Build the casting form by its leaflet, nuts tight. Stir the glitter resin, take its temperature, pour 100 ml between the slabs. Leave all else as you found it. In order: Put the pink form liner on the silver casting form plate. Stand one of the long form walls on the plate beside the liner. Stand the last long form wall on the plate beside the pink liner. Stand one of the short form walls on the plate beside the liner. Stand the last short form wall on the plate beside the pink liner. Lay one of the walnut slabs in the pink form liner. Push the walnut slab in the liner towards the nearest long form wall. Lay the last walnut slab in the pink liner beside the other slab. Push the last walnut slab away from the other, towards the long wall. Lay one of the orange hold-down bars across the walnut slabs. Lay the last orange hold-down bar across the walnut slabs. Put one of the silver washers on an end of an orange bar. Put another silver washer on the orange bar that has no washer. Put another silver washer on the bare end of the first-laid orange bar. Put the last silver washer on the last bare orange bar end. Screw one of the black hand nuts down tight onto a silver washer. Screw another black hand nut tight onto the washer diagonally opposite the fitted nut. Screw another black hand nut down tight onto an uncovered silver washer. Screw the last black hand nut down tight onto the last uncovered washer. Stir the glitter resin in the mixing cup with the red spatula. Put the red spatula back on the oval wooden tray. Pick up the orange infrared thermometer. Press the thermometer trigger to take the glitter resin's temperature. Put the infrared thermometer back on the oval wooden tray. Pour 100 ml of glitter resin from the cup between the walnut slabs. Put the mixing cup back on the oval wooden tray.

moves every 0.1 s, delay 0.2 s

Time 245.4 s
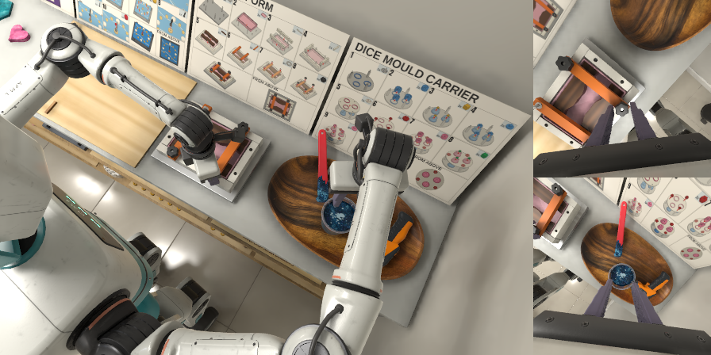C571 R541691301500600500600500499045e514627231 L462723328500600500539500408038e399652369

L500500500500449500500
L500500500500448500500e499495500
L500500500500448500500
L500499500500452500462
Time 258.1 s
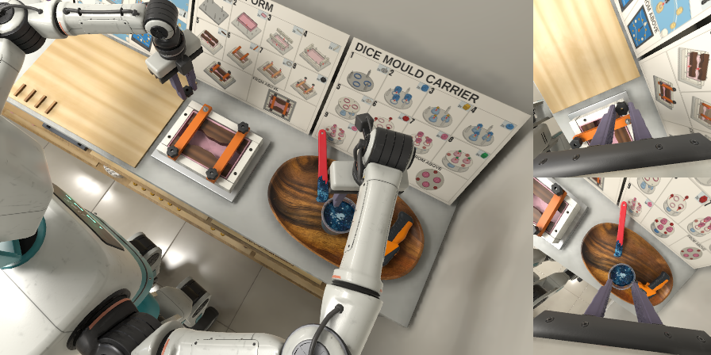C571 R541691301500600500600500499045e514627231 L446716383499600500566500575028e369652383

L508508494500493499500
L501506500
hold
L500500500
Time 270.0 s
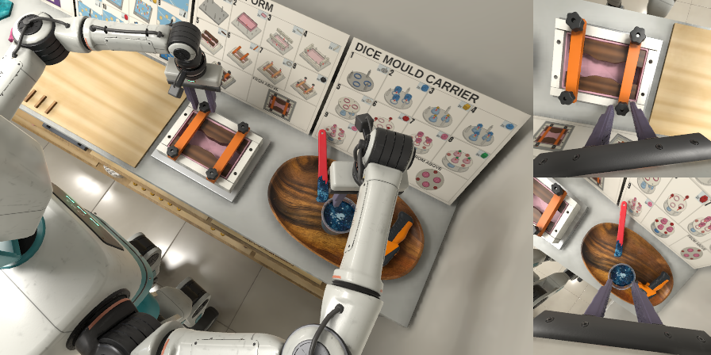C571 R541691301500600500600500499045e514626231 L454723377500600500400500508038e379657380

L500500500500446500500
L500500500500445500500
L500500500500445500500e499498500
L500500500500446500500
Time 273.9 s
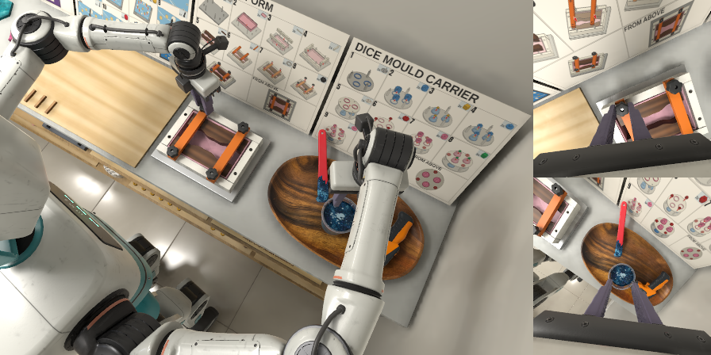C571 R541691301500600500600500499045e514626231 L454723377500600500561500421028e379657380

L500500500500555500500
L500500500500555500500e498498500
L500500501500555500500
L500500501500555500500
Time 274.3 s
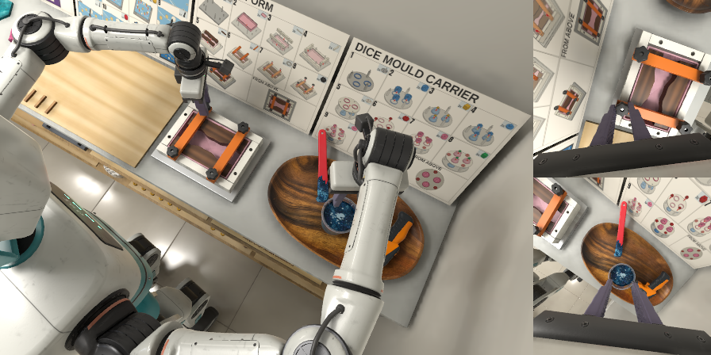C571 R541691301500600500600500499045e514626231 L454723377500600500483500401028e380657380

L500500501500555500500
L500500501500555500500e499498500
L500500501500555500500
L500500501500555500500
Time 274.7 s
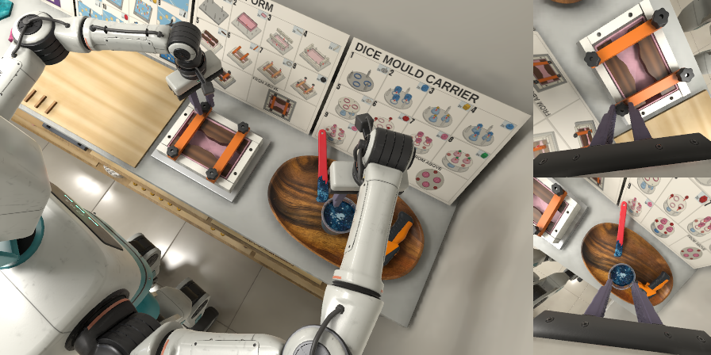C571 R541691301500600500600500499045e514626231 L454723377500600500415500447028e380657380

L500499501500555500500
L500499501500555500500e499498500
L500500501500555500500
L501500501500555500500
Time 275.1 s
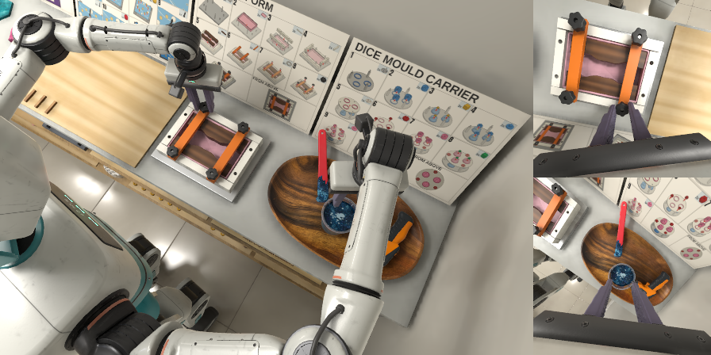C571 R541691301500600500600500499045e514626231 L454723377500600500404500527028e380657380

L501500501500551500510
L501499501500531499500
L501499501500509499500
L501499501500499500500
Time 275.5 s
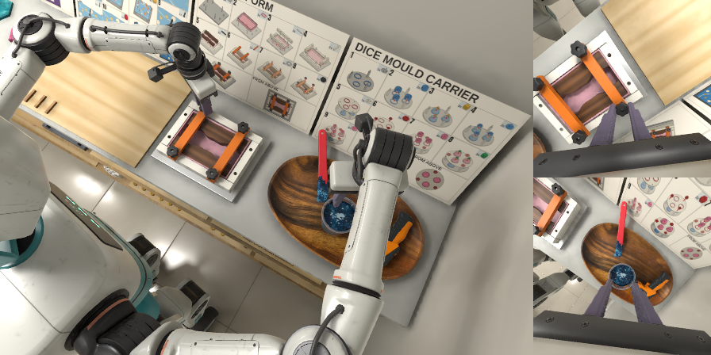C571 R541691301500600500600500499045e514626231 L454723377499600500453500588028e380658380

Re500500501 L500500500500494500500e501496500
L500501499500477500500
L500500499500458500500
L500500500500449500500
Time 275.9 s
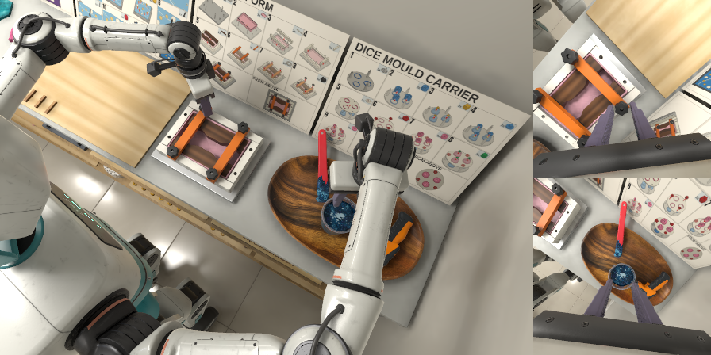C571 R541691301500600500600500499045e514626231 L454723377500600500457500590038e379657380

L500500500500448500500e498497500
L500500500500449500500
L500500500500449500500
L500500500500448500500
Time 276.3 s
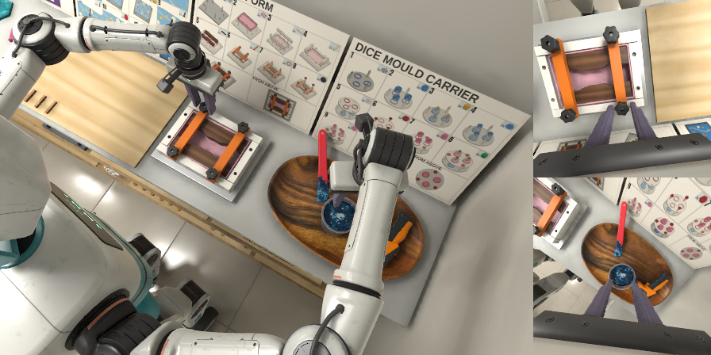C571 R541691301500600500600500499045e514626231 L454723377500600500409500541038e379657380

L500500500500448500500e499498500
L500500500500448500500
L500500500500448500500
L500500500500449500500
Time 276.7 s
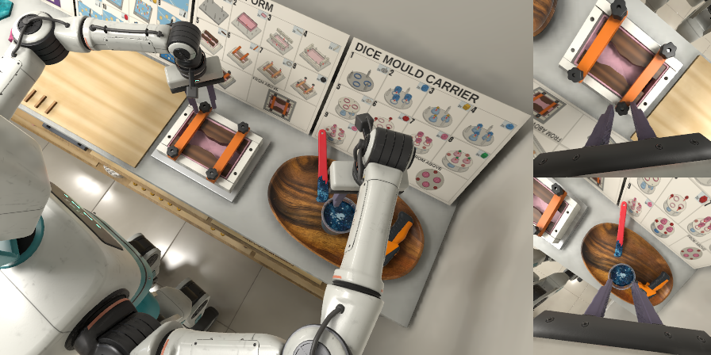C571 R541691301500600500600500499045e514626231 L454723377500600500406500465038e379657380

L500500500500449500500e499498500
L500500500500448500500
L500500500500448500500
L500500500500448500500e499499500
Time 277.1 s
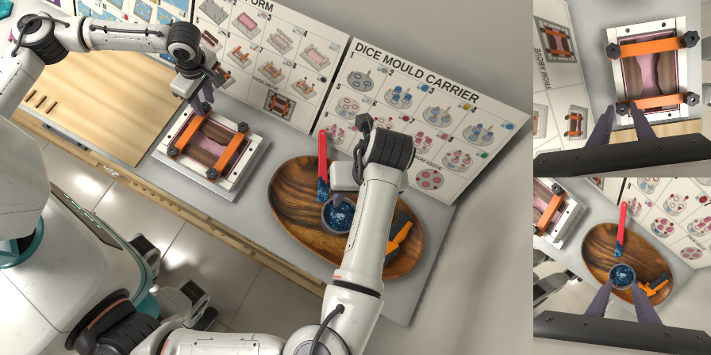C571 R541691301500600500600500499045e514626231 L454723377500600500458500409038e379657380

L500500500500449500500
L500500500500449500500
L500500500500448500500e499499500
L500500500500448500500
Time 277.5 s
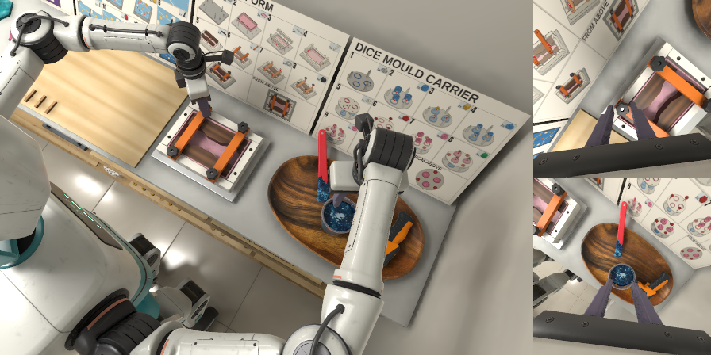C571 R541691301500600500600500499045e514626231 L454723377500600500534500406038e379656380

L500500500500448500500
Re499500500 L500500500500448500500e499498500
L500500500500449500500
L500500500500449499500
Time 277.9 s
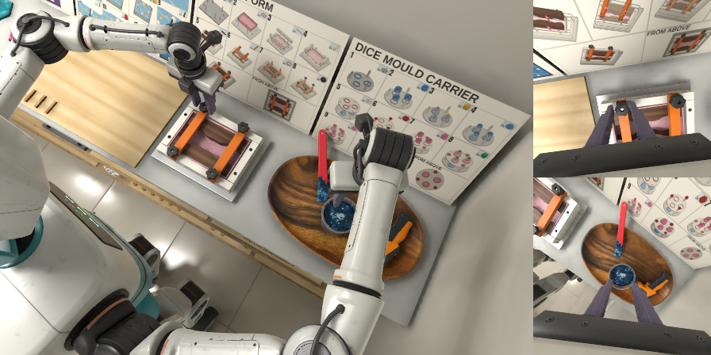C571 R541691301500600500600500499045e514626231 L454723377500600501591501458038e380656380

L500500499500448499500e500498500
L500500500500448500500
L500499500499452500462
L500499500499469499500
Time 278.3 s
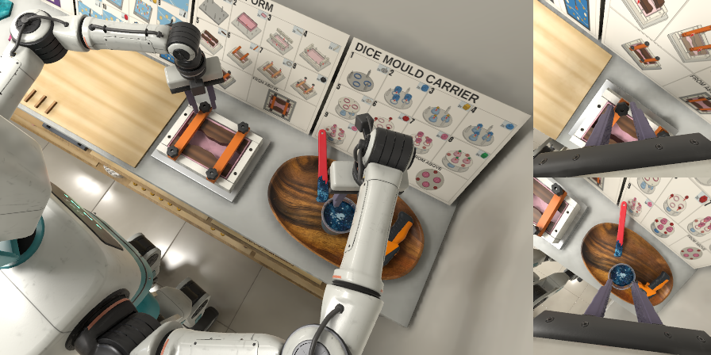C571 R541691301500600500600500499045e514626231 L454723377500600501594500534038e379656380

L500501500500488500500
hold
hold
L501500500500500500500
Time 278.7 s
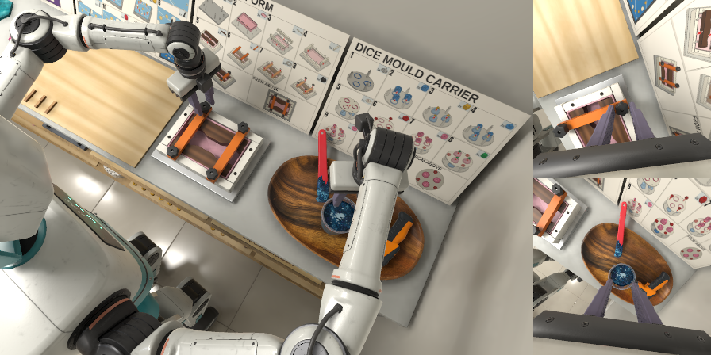C571 R541691301500600500600500499045e514627231 L454723377500600500568500574030e379656380

hold
hold
L501500500500522500500
L501500500500544500500
L501500500500552500500
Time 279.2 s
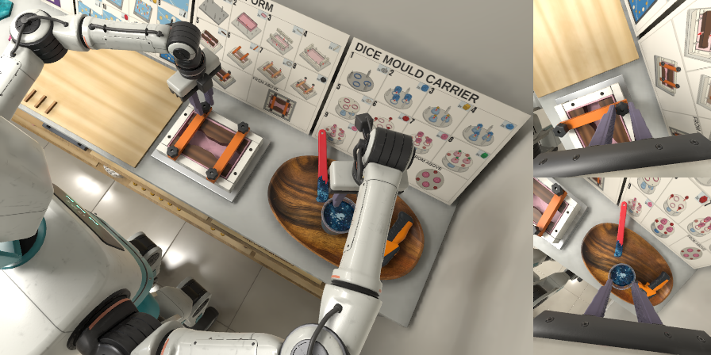C571 R541691301500600500600500499045e514627231 L454723377500600500570500571030e379656380

L500500500500553500500e500498500
L500500500500554500500
L500500500500553500500
L500500500500552500500
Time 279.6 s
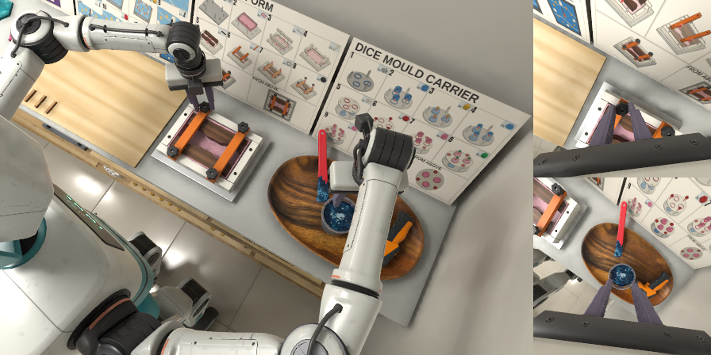C571 R541691301500600500600500499045e514627231 L454723377500600500600500502030e379656380

L500500500500552500500e500499500
L500500500500553500500
L500500500500553500500
L500500500500552500500
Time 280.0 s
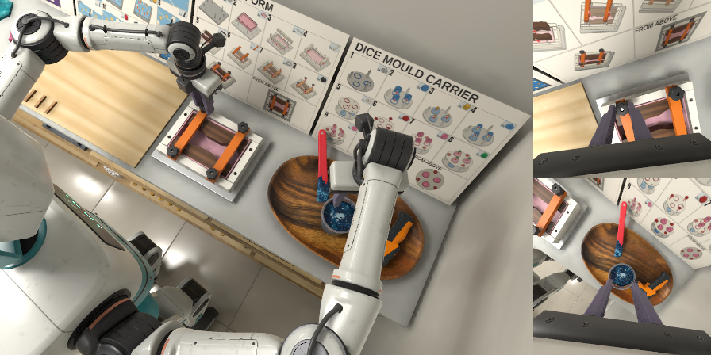C571 R541691301500600500600500499045e514627231 L454723377500600500571500430030e379657380

L500500500500552500500e499498500
L500500500500552500500
L500500500500552500500
L500500501500553500500
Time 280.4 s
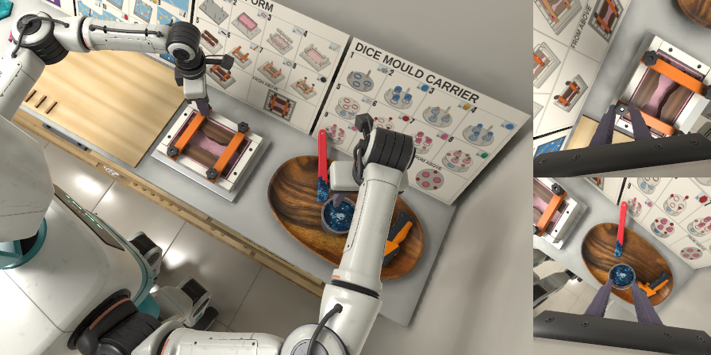C571 R541691301500600500600500499045e514627231 L454723377500600500500500400030e379657380

L500500501500553500500
L500500501501553500500e500498500
L500500501501552500500
L500500501500553500500
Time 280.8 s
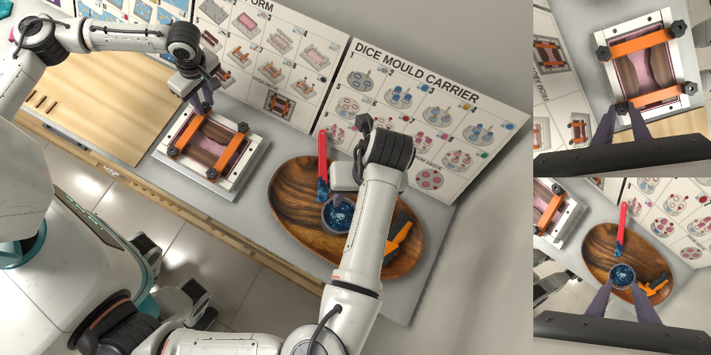C571 R541691301500600500600500499045e514627231 L454723377500600500429500430028e379658380

L500500500500553500500
L501500500500554500500e499499500
Re500501499 L500500499500554500500
L500500499500554500500e499499500
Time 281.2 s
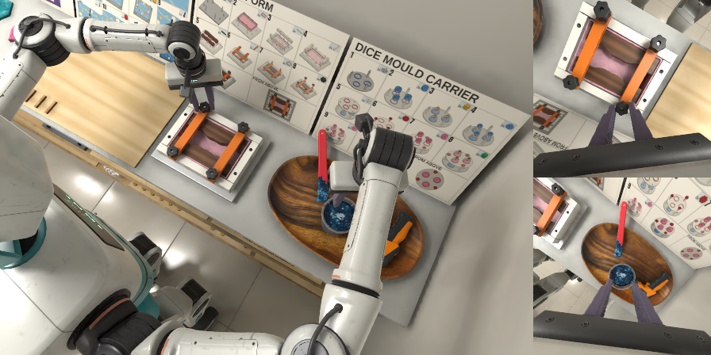C571 R541691301500600500600500499045e514626231 L454723377500600500400500500031e379658380

L500500500500553500500
L500500500500553500500
L500500500500550500500
L499500500500532500500
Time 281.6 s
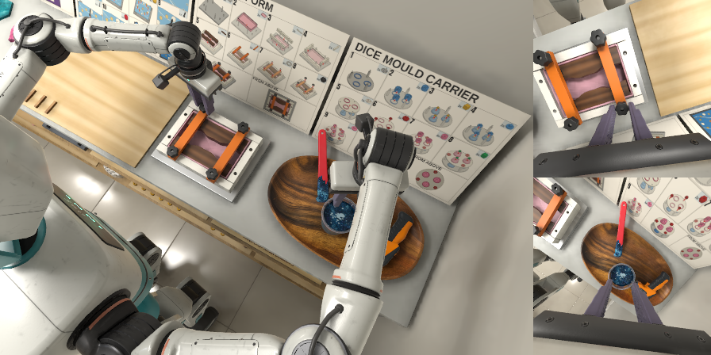C571 R541691301500600500600500499045e514626231 L455723377500600500430500571031e379658380

Le500496500
hold
hold
L500500500500499500510
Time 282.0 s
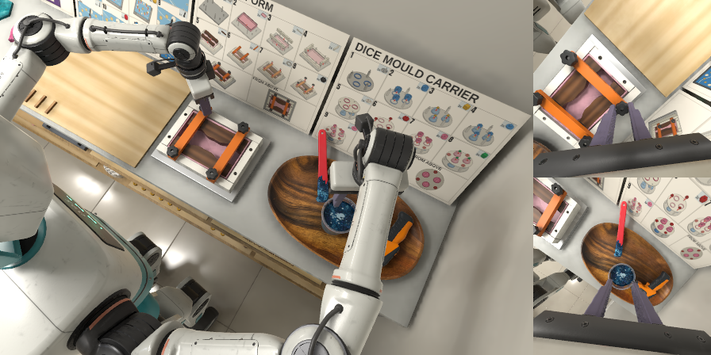C571 R541691301500600500600500499045e514627231 L454723377500600500461500592028e379658380

hold
L500500500500498500500
L500500500500494500500
L500500500500478500500
L500500500500461500500
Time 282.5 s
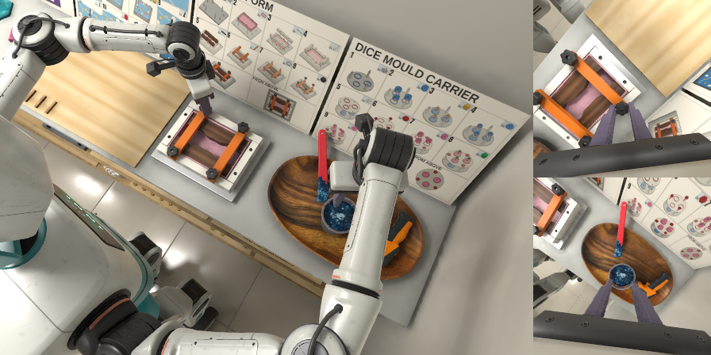C571 R541691301500600500600500499045e514627231 L454723377500600500460500592038e379658380

L500500500500453500500
L500500500500451500500e499498500
L500500500500451500500
L500500500500452500500
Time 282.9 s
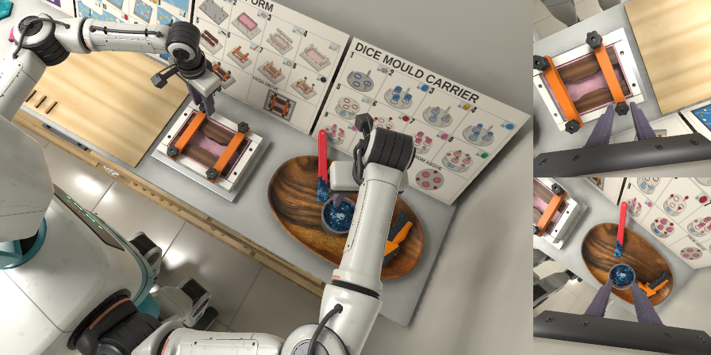C571 R541691301500600500600500499045e514627231 L454723377500600500421500562038e379658380

L500500500500452500500
L500500500500452500500e500498500
L500500500500452500500
L500500500500452500500
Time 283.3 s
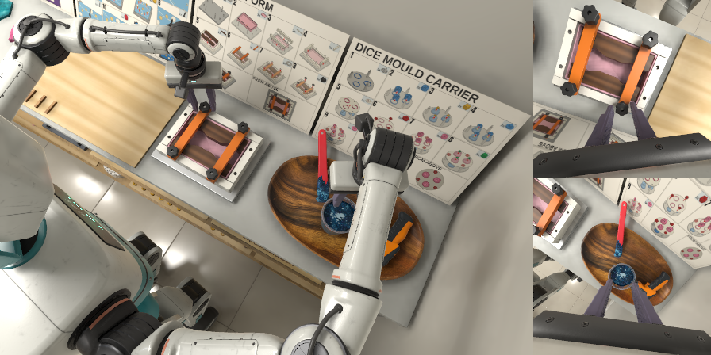C571 R541691301500600500600500499045e514627231 L454723377500600500400500493038e379658380

L500500500500452500500e500499500
L500500500500451500500
L500500500500451500500
L500501500499455500462e500498499
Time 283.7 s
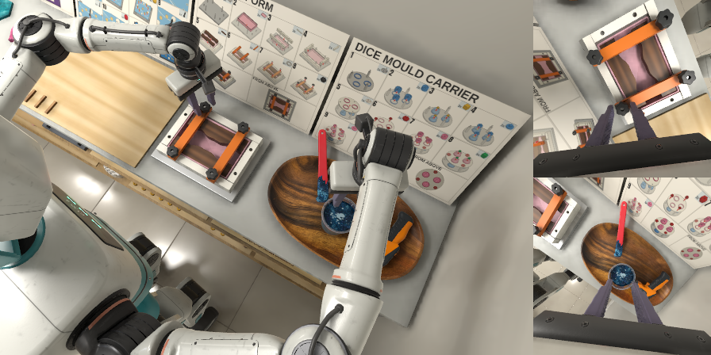C571 R541691301500600500600500499045e514626231 L454723377500600500431500428038e379658380

L500500500500472500500
L500499500500489500500
L500498500500497500500
hold
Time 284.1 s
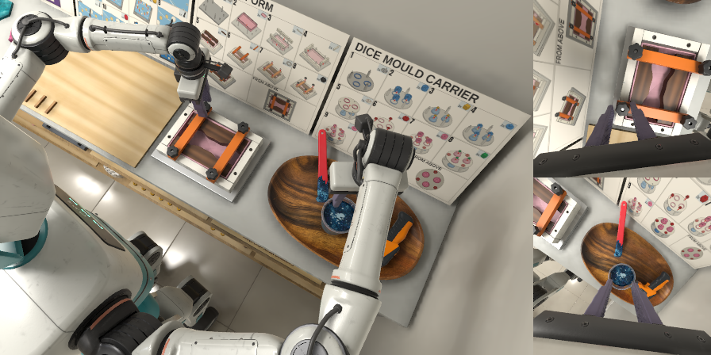C571 R541691301500600500600500498045e514628231 L454723377500600500485500401030e379657380

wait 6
L500497500
hold
hold
L500497501500521500500
L500497501500541500500
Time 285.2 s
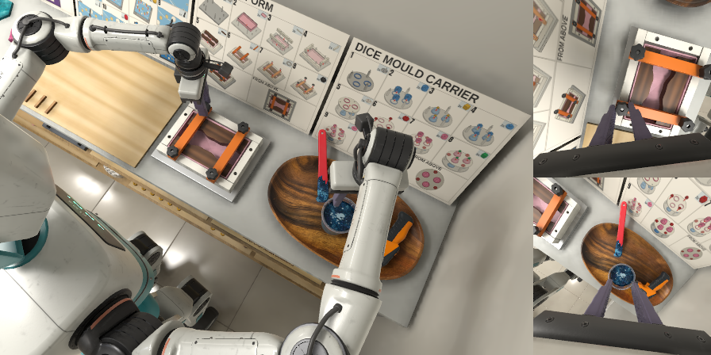C571 R541691301500600500600500499045e514627231 L454723377500600500487500401029e379657380

L500497501500549500500
L500498501500550500500e500499500
L500499500501551500500
L500500500501551499500
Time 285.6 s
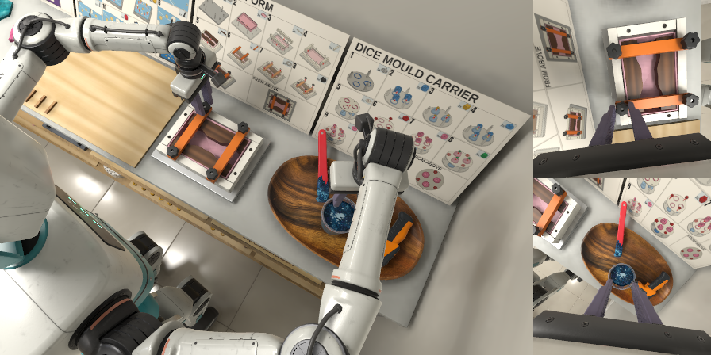C571 R541691301500600500600500499045e514627231 L454723377500600500443499418030e379658380

L500500500500550500500e500499500
L500500500500550500500
L500500499500551500500
L500501500500551500500
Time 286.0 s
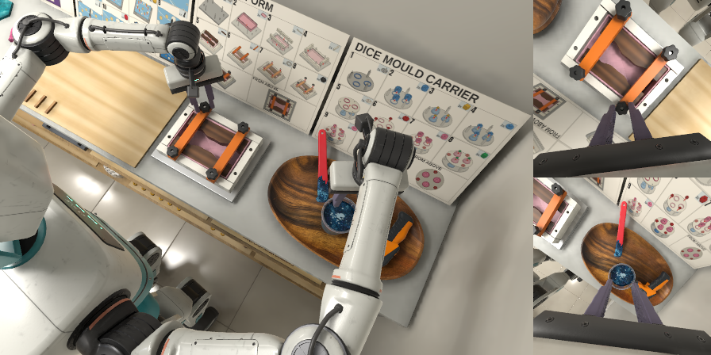C571 R541691301500600500600500499045e514627231 L454722377500600500402500479030e379657380

L500501500500550500500e499498500
L500501500500550500500
L499501500500551500500
L499500500500547500500
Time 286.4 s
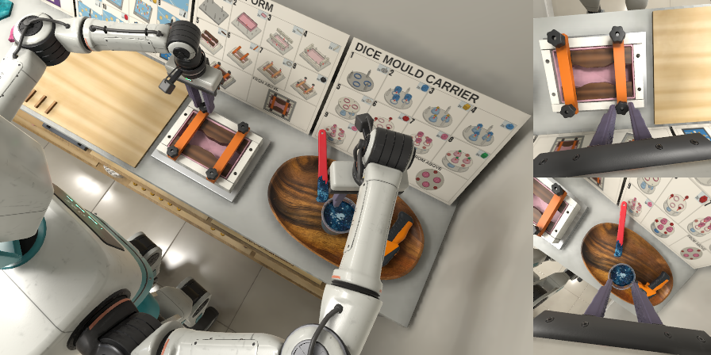C571 R541691301500600500600500499045e514627231 L454722377500600500414500551030e380657380

L500500500500529500500
L500500500500511500500
L500500500500502500500
hold
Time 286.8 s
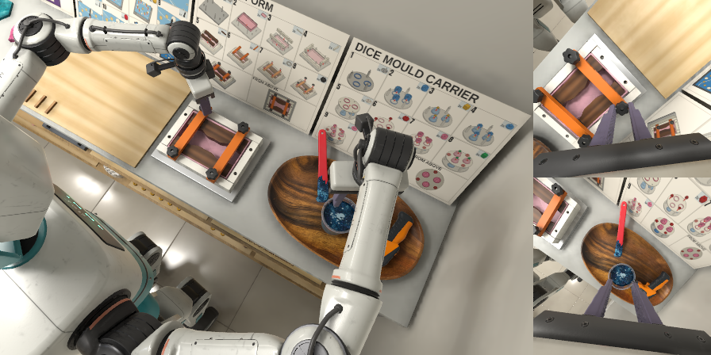C571 R541691301500600500600500499045e514627231 L454722377500600500460500592028e379658380

hold
hold
L499501500
L499502500
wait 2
R498506512 L500502500500500500511
R497512525 L499500500
R496514530 L499492500
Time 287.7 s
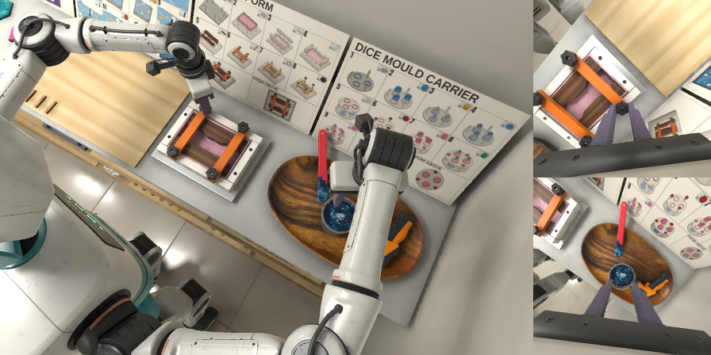C571 R541691301500600500600500498045e514627231 L454722377500600500461500592028e379658380

R496513529 L499480500500499500500
R496513528 L497467500500495500500e497482500
R496514529 L492463500500487500536e495477500
R496514529 L482473500500472500500
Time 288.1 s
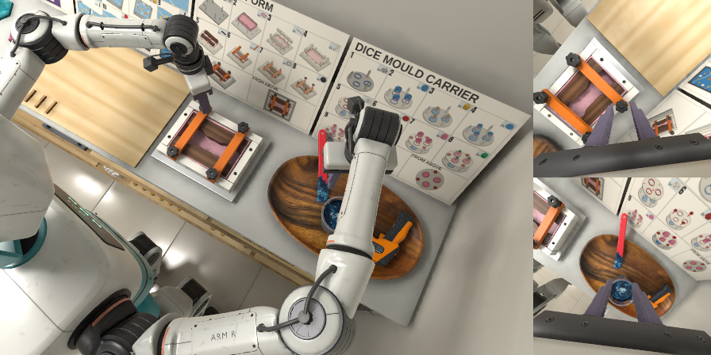C571 R540697314500600499600500498045e513628242 L454717377500600500460500592039e379657380

R496514529 L472486500500458500500
R496512529501499500500 L468494499499451500500
R496513528 L467499499499450500500
R497514528 L467500499499450501500e470496505
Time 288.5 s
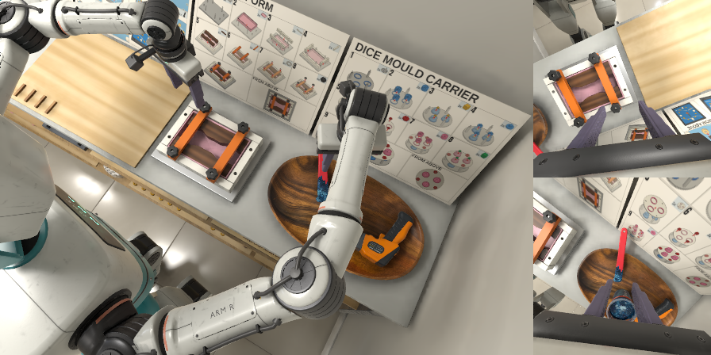C571 R538703327500600499600500499045e511632255 L445707377501600501422500563075e372650382

R497514529 L468500500499450501500
R496514529 L468500500500450501500
R496514528 L467500500500450501500
R497515526 L468500499499450500500
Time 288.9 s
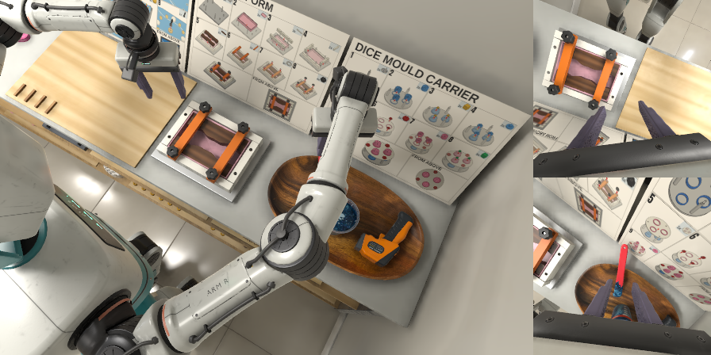C571 R536709339499600500600501499045e507638269 L431707377500600500400500492075e358649385

R498516521 L468500499499450500500e468497498
R499516513 L468500499499450501500
R500515506 L468500499500450501500
R501515503 L467500499500450501500
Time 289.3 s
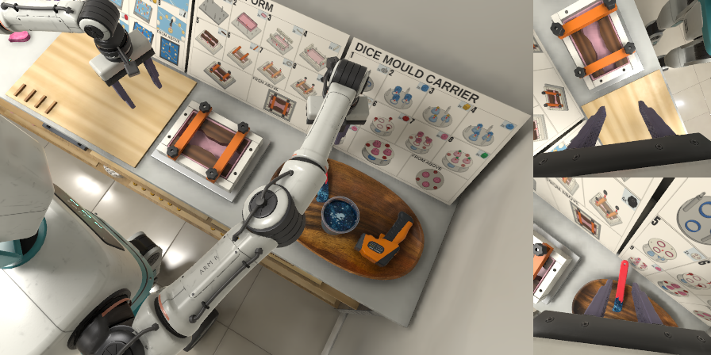C571 R535716349499600500600501499045e500646282 L416706377501600500434501425075e344649385

R501513501 L470500500499453500500
R500508500 L482500500499471500500
L494500500
L500500500500499501500
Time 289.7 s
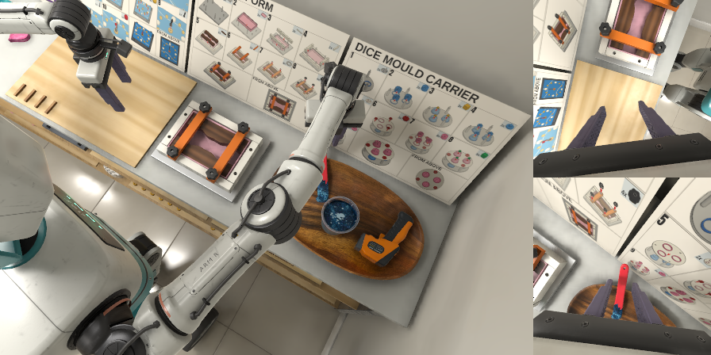C571 R535722350500600500600500499045e499650284 L403707377501600500498500400075e330650382

L500500500
hold
R500502500
R500513501
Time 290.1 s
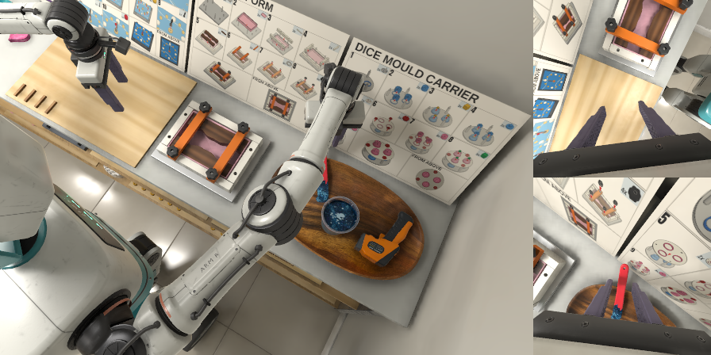C571 R535722350500600500600500499045e499650284 L403707377500600500501500400075e328651382

R501525501
R501528501
R500526502
R499520501
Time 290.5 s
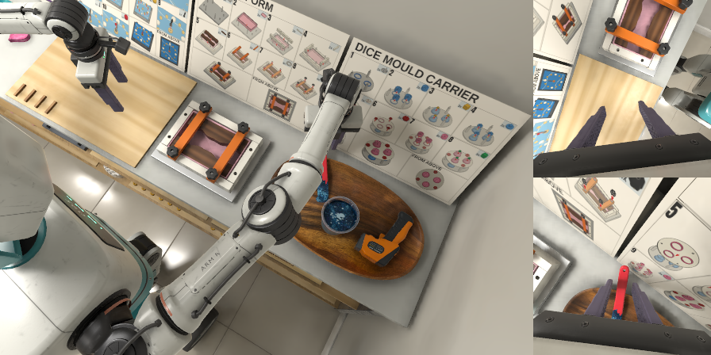C571 R535729350500600500600500499045e499654285 L403707377500600500501500400075e328650382

R499514501
R501507500
hold
hold
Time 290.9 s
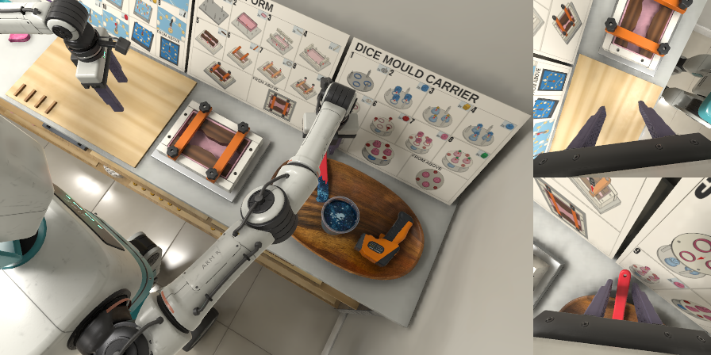C571 R535737351500600500600500499045e498659286 L403707377500600500501500400075e328650382

R500500500500500500460
R500499500500500500460
R500500500500500500460
hold
R500500500500500500476
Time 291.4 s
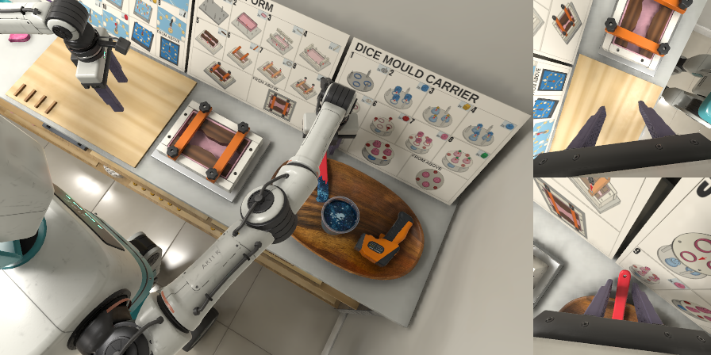C571 R535737351500600500600500499034e498659286 L403707377500600500501500400075e328650382

hold
hold
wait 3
R500489500
R500477500501500500500
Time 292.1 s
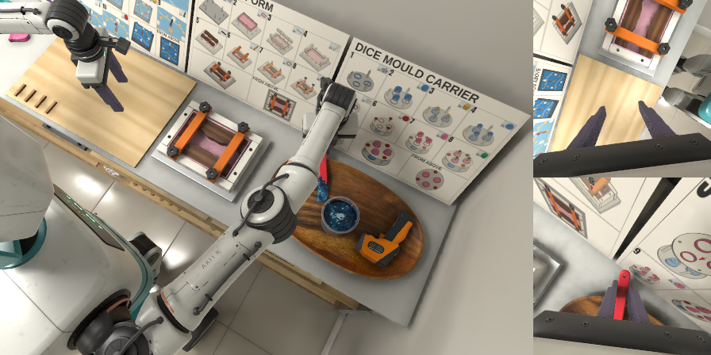C571 R535737351500600500600500499020e498659286 L403707377500600500501500400075e328650382

R499467499504499502500
R497462498508497504500e519466472
R496455496513495506500e525464457
R494451493517494508500
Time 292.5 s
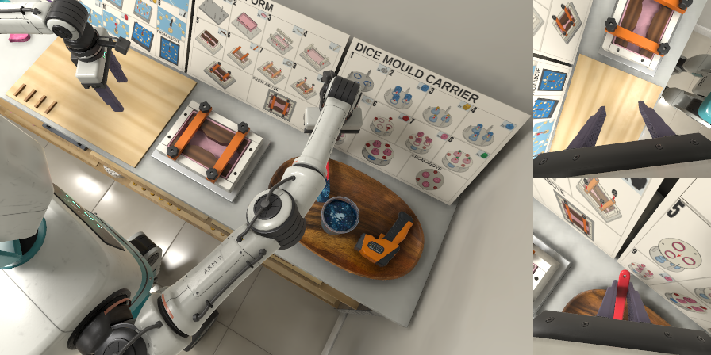C571 R535726351498600505600502501020e501653283 L403707377500600500501500400075e328650382

R494449491520493509500
R495449488522493508500
R497452484523493508500
R499455480523493508500
